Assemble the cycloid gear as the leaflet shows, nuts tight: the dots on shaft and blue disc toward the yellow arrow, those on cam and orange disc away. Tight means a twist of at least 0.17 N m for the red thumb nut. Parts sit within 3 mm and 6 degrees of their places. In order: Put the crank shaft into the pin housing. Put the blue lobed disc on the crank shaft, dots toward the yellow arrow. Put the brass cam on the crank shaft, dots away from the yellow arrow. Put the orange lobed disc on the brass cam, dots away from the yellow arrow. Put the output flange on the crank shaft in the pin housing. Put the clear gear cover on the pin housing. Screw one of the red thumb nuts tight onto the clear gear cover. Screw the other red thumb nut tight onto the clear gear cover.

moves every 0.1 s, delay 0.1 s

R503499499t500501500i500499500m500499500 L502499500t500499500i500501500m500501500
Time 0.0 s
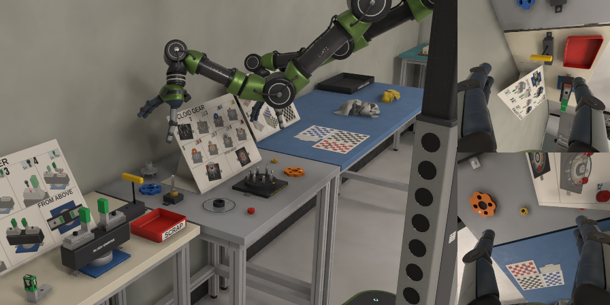C520 R541664806500600500429500571126t500425646i512574647m488574647e608585793 L444632689452588499562533429126t500575645i512426647m488426647e542604696

R503505493501499502500t500509500i500491500m500491500 L504503503500495505500t500491500i500509500m500509500
R502514483502497506500t500512500i500488500m500488500 L507511509501488512500t500488500i500512500m500512500
R506524471504494511500t500511500i500489500m500489500 L510517514504478518500t500489500i500511500m500511500
R512530460506490515500t500510499i500490499m500490499 L511520516510469522500t500489500i500511500m500511500
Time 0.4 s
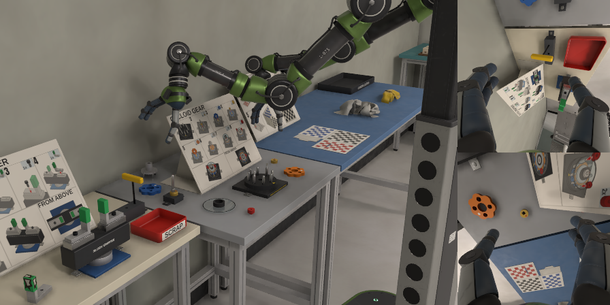C520 R541667803497600501428497570112t500435646i512564647m488564647e610587792 L445634690446584496564538434113t500566646i512436647m488436647e545606696

R520532454507488518500t500511500i500489500m500489500 L512520515516463523500t500489500i500511500m500511500
R531528453507485521500t500511500i500489500m500489500 L511519514523459521500t500489500i500511500m500511500
R542521455507482523500t500512500i500488500m500488500 L509517513528456517500t500489500i500511500m500511500
R556511461509478524500t500511500i500489500m500489500 L507515512533452512500t500489500i500511500m500511500
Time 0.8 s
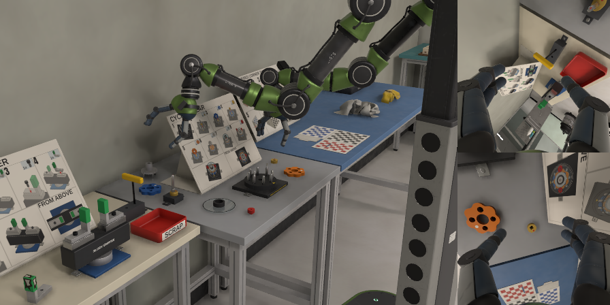C520 R546677789477597507422477558087t500447646i512552647m488552647e627608781 L447640695431571485572563471088t500553646i512448647m488448647e555613698

R568499469510474525500t500511500i500489500m500489500 L507514511536449506500t500489500i500511500m500511500
R576488480512470523500t500511500i500488500m500488500 L506513510537446498500t500489500i500512500m500512500
R580479491514467521500t500512500i500488500m500488500 L505512510536446490500t500489500i500512500m500512500
R579475502517465516500t500512500i500488500m500488500 L504512511533446480500t500488500i500512500m500512500
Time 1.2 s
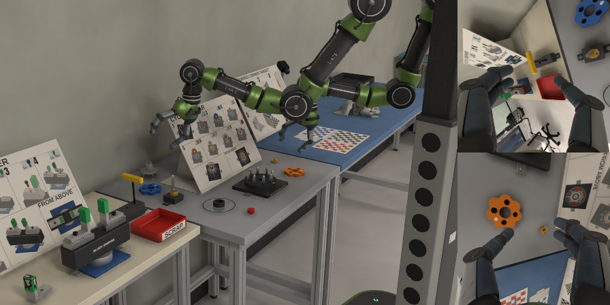C520 R566677779450587507418451531061t500460646i512538647m488538647e661626772 L449645698439575475565566538062t500540646i512461647m488461647e556614697

R578475511519463512500t500502500i500498500m500498500 L503513510529449471500t500488500i500512500m500512500
R570479517519465506500t500509498i500492499m500492499 L502512510522457467500t500487500i500513500m500513500
R560485520518469501500t500505500i500495500m500495500 L502510508515467467500t500487500i500513500m500513500
R552490520517473497500t500510498i500493499m500493499 L502509507510476470500t500495499i500504499m500504499
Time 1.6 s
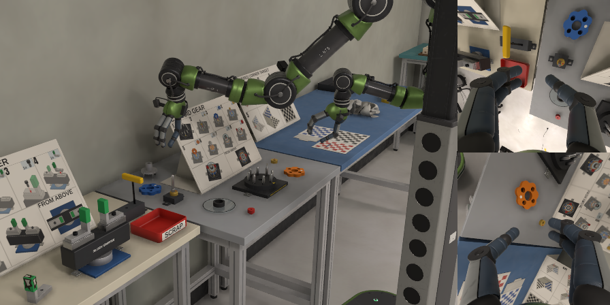C520 R590669782438579501422439488043t500470645i512530647m488530647e693629768 L450651702479595478545530584034t500526646i512475647m488475647e542604695

R552495523517473493500t500501500i500498500m500498500 L504510507510472478500t500497500i500503500m500503500
R558499527518470488500t500499500 L507513508510460489500t500493498i500505499m500505499
R565503531518468482500 L509518509510446499500t500484495i500512497m500512497
R570507533518468477500t500499501 L510522511508438505500t500497499i500502499m500502499
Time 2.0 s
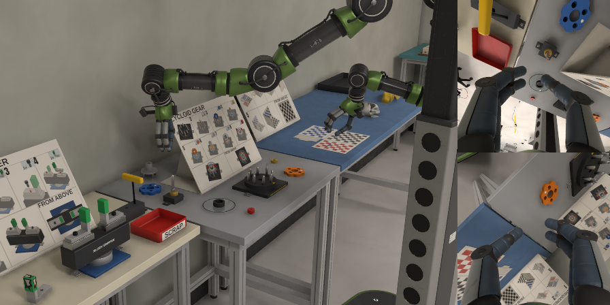C520 R607668789445584497427451453036t500473645i512526646m488526646e707626764 L452655704508599486517512598020t500518645i512481646m488481646e530590693

R572509534516470473500 L510525511507436509500t500492497i500507498m500507498
R571511534513472470500 L509528511505437510500t500507503i500496502m500496502
R565510531510476470500 L507530509503446510500
R557509526507481472500 L505531507502459508500
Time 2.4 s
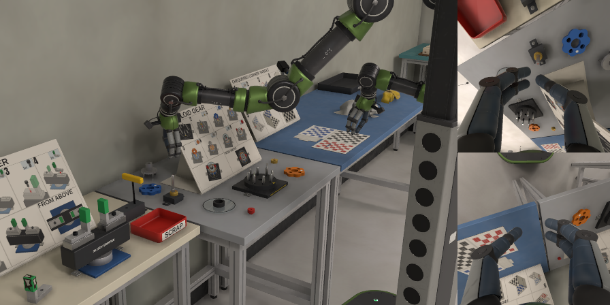C520 R630671800473596497439480423036t500473646i512526646m488526646e715623758 L454663708505600498449504586010t500513644i512486646m488486646e544606692

R544506519505486478500 L503529504500474505500
R531504513503491484500 L503525502
R520502508502494490500 L502517500
R511501504 L502509499500498501500
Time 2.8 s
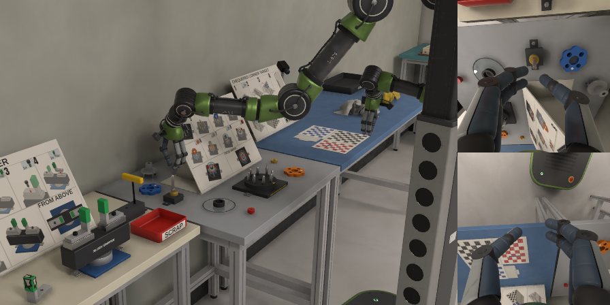C520 R644673806496600499449498414036t500473646i512526646m488526646e716623755 L455672709501600500426501567018t500518646i512483647m488483647e554613693

hold
R502500500500500499500
hold
R501500500
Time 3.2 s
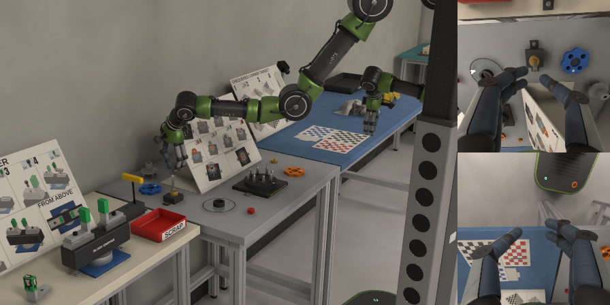C520 R646673806500600500451500413036t500473646i512526646m488526646e716622754 L455674709500600500425500567018t500518646i512483647m488483647e554613693

hold
hold
R502500500 L502498500
R503500500
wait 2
